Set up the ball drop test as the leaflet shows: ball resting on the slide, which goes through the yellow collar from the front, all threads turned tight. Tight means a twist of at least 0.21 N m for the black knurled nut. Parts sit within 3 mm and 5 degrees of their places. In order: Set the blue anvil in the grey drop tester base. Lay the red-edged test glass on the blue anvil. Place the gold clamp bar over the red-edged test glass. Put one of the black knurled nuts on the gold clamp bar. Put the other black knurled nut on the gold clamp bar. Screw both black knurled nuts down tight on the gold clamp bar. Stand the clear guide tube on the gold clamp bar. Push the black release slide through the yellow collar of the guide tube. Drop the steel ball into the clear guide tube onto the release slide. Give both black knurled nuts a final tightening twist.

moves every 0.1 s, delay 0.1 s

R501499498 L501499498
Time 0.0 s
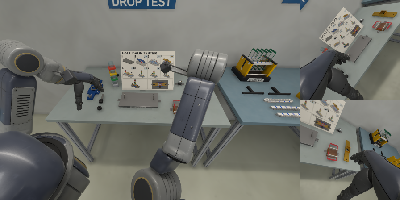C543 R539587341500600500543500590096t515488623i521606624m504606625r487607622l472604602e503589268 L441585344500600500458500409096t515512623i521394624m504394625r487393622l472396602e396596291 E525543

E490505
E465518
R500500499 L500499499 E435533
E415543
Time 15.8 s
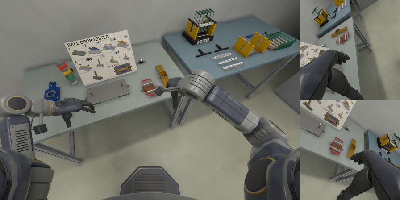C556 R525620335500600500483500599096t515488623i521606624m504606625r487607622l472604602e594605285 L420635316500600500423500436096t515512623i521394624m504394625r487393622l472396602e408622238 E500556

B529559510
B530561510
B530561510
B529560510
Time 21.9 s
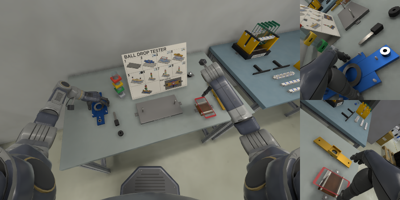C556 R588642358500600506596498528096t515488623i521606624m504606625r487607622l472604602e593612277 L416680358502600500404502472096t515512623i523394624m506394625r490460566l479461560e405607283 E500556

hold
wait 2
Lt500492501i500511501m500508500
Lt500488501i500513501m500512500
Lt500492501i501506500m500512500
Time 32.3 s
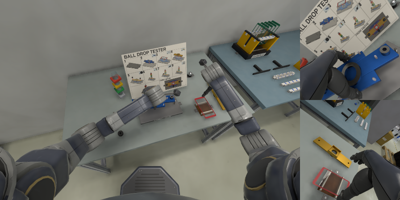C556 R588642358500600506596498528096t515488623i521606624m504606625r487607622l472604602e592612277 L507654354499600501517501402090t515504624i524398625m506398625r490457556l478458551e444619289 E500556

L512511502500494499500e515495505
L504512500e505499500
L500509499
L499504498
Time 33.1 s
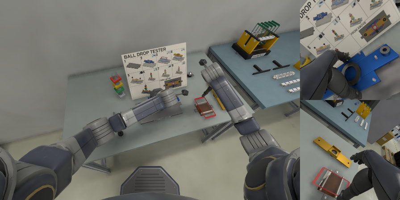C556 R588642358500600506596498528096t515488623i521606624m504606625r487607622l472604602e592612277 L514661356499600501528501404090t514504624i524398625m506398625r490457556l478458551e451616291 E500556

hold
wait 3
L498499498501500499500t502468500
L498502497501500497500
L499503497
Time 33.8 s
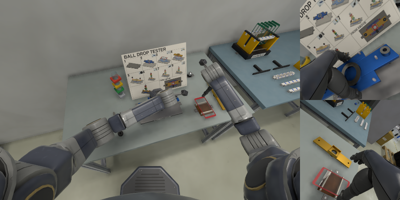C556 R588642358500600506596498528096t515488623i521606624m504606625r487607622l472604602e592612277 L513662355500600502528501404090t514504624i524398625m506398625r490457556l478458551e451617291 E500556

L500502499
L499503499
L499503499
hold
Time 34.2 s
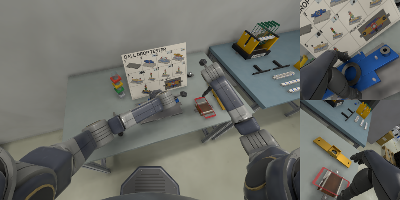C556 R588642358500600506596498528096t515488623i521606624m504606625r487607622l472604602e592612277 L514664355502600502528501404090t515504624i524398625m506398625r490457556l478458551e450618290 E500556

hold
hold
L499504499
L499511499
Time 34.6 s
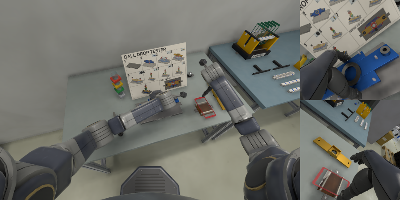C556 R588642358500600506596498528096t515488623i521606624m504606625r487607622l472604602e592612277 L514665355502600502528501404090t515504624i524398625m506399625r490457556l478458551e450618290 E500556

L499514499
L499513499
L499513499
L499512499
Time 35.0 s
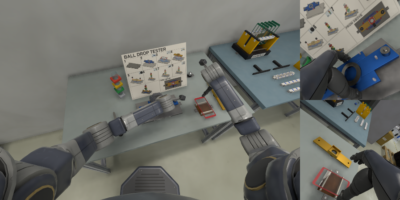C556 R588642358500600506596498528096t515488623i521606624m504606625r487607622l472604602e592612277 L514672355502600502528501404090t515504624i524398625m506399625r490457556l478458551e451619288 E500556

L499509499
L499504499
L499500499
L499498499
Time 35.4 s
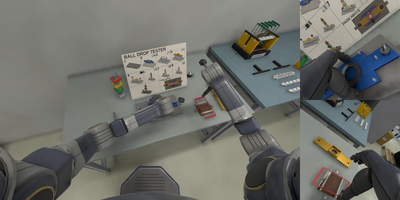C556 R588642358500600506596498528096t515488623i521606624m504606625r487607622l472604602e592612277 L514677355502600502528501404090t515504624i524398625m506399626r490457556l478458551e452619288 E500556

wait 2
Rt500502501i500499500m500499500r500497500l500498501 L499499499t501484502i499510502m500508501
Rt500508502i500496501m500498500 Lt500501500i500501500m500501500
Rt500503501i500498501 Lt500501500i500498500m500498500
Rt500499500m500498500 Lt500502500m500497500
Li500497499m500496500
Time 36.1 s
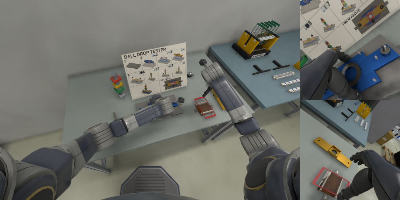C556 R588642358500600506596498528095t515493625i521603625m504605625r488604622l472602603e592612277 L514677355502600502528501404094t515507624i524397625m506398626r490457556l478458551e452619288 E500556

Rt500499500 Lt500504499i500498499r500501502l500501501
Lt500504499r500503503l501503503
Lr500502506l501502505
Lr500501504
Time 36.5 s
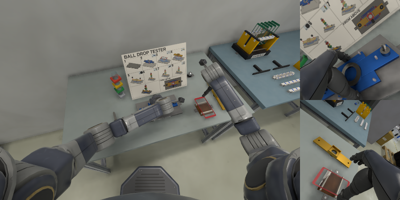C556 R588642358500600506596498528096t515490624i521603625m504604625r488604622l472602603e592612277 L514676355502600502528501404096t515510623i524395624m506394626r490459558l478460552e452619288 E500556

Lt501501500r500500503l500500502
Lr500500502l500500502
Lr500500502
Lr500500502
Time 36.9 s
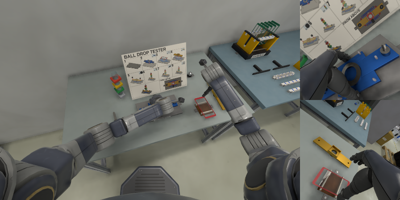C556 R588642358500600506596498528096t515491624i521603625m504604625r488604622l472602603e592612277 L514677355502600502528501404096t515512623i524394624m506394626r490460563l478461557e452619288 E500556

Lr500500502l501500502
R499505499 L499493499r500500502
R499517499 L499482499r500500502l500500502
R499530499 L493473497500502500500l500500501e490499503
R499542499 L483468494500505500500
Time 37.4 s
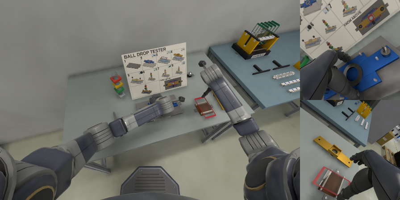C556 R588646358500600506596498528096t515491624i521603625m504604625r488604622l472602603e592613276 L514673355502600502528501404096t515512623i524394624m506394626r490460565l479461559e451619288 E500556

R498543498 L468471490499510500500
R498535498e494506495 L452478485499515501500
R499524499 L442482482499518501500
R499514499 L440483481499519501500e468517447
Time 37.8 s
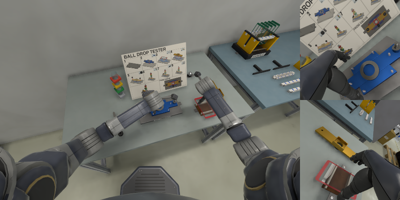C556 R588664358500600505596498528096t515491624i521603625m504604625r488604622l472602603e588617273 L500661351502600501513501401096t515512623i524394624m506394626r490460566l479461559e438624280 E500556

R499506499 L443484482500519501500e480514448
L448485484500517501500
L457487487500514501500
L467490490500511501500
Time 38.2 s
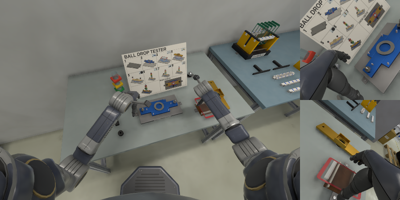C556 R588668358500600506596498528096t515491624i521603625m504604625r488604622l472602603e588618273 L476654344501600500486501401096t515512623i524394624m506394626r490460566l479461559e430630257 E500556

L477494493500507501500
L486497495499504501500
L493499497499502501500
hold
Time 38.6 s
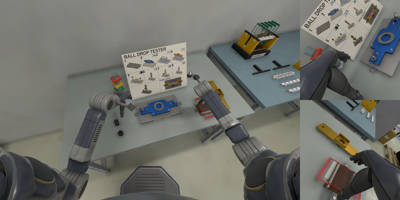C556 R588668358500600506596498528096t515491624i521603625m504604625r488604622l472602603e588618273 L466651341501600500474500403096t515512623i524394624m506394626r490460566l479461559e431631250 E500556

L499500499
hold
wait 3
R498499499 L500500499
hold
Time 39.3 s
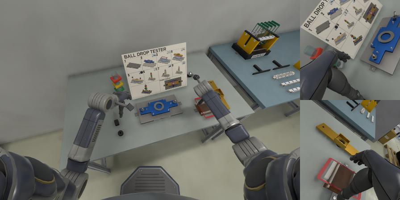C556 R588667358500600506596498528096t515491624i521603625m504604625r488604622l472602603e588618273 L465651341500600500473500404096t515512623i524394624m506394626r490460566l479461559e431631250 E500556

hold
hold
R501508499
R503516499
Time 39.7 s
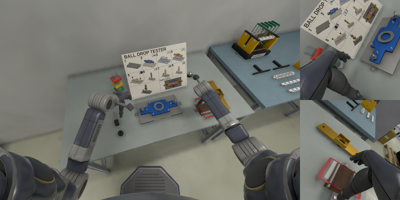C556 R588668358500600506596498528096t515491624i521603625m504604625r488604622l472602603e588618273 L465651341500600500473500404096t515512623i524394624m506394626r490460566l479461559e431631250 E500556

R502519499
R501518499
R500513499
R499507499
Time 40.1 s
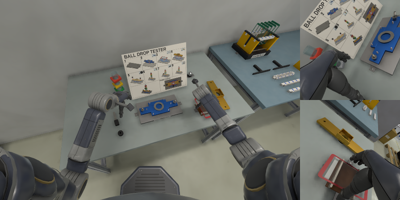C556 R589676358500600505596498528096t515491624i521603625m504604625r488604622l472602603e586619272 L465651341500600500473500404096t515512623i524394624m506394626r490460566l479461559e431631250 E500556

R499503499
hold
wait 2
Rt500509500i500491500m500492500r500492500l500496502
R500499499t500513500i500488500m500488500r500488500l500493503
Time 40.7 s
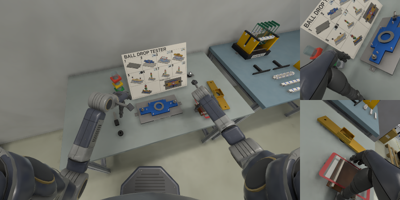C556 R589678358500600506596498528096t515491624i521603625m504604625r488604622l472602603e585619272 L465651341500600500473500404096t515512623i524394624m506394626r490460566l479461559e431631250 E500556

Rt500511500i500489500m500488500r500488500
Rt500510500i500490500m500488500r500489500l501494503
Rt500503500i500498500m500499500r500495500l501493503
Rm500503500r500500499
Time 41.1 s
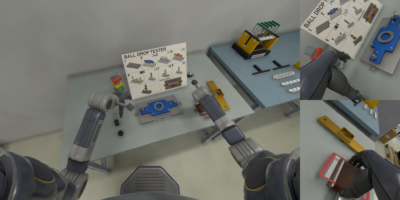C556 R589678358500600506596498528072t515502624i521590625m504590625r488590622l472595607e585619272 L465651341500600500473500404096t515512623i524394624m506394626r490460566l479461559e431631250 E500556

Rr500501500
R500498499m500501500
R500494499t499505500i500497500m500498500l500498500
R499488499
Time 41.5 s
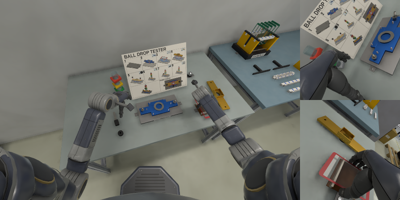C556 R589677358500600506596498528074t515503624i521591625m504593625r487591621l473589609e585619272 L465651341500600500473500404096t515512623i524394624m506394626r490460566l479461559e431631250 E500556

R497483499e505495503
R495482499
R489483499500495500500t500504501
R479484498500486500500
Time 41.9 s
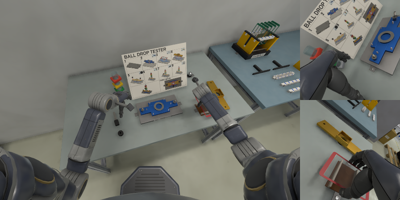C556 R588671358500600506596498527072t515503624i521590625m504591625r487591622l473587609e587618272 L465651341500600500473500404096t515512623i524394624m506394626r490460566l479461559e431631250 E500556

R468483498500478500500
R457483498500473500500e504501493
R451484497500470500500e504499496
R449485497500469500500e504498499
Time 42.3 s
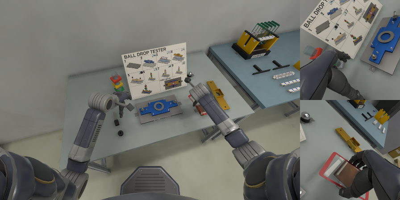C556 R574664358499600506584498555072t515503625i521590625m504591625r487591622l473587609e588619269 L465651341500600500474500404096t515512623i524394624m506394626r490460566l479461559e431631250 E500556

R449487497500470501500e503497502
R449490497500470501500e503496506
R448494498500469500500e502495509
R448497498500469500500e501494513
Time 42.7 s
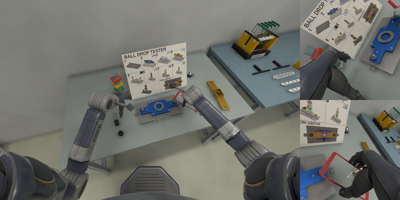C556 R552659357496600504550498587072t515503625i521590625m504591625r487591622l473587609e590618270 L465651341500600500473500404096t515512623i524394624m506394626r490460566l479461559e431631250 E500556

R448500497500470500500e500492516
R448503497500470501500e499491519
R450505497500471501500e497490520
R456507498500473501500e496490520
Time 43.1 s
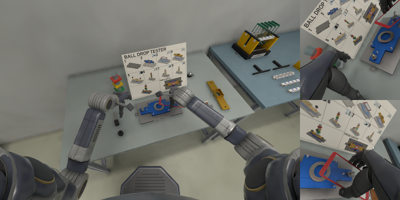C556 R528659356495600502505499600072t515503625i521590625m504591625r487591622l473587609e590615277 L465651341500600500473500404096t515512623i524394624m506394626r490460566l479461559e431631250 E500556

R466511498500479501500t501504500e495493516
R479517499500488500500
R491517499501495500500
R497512499
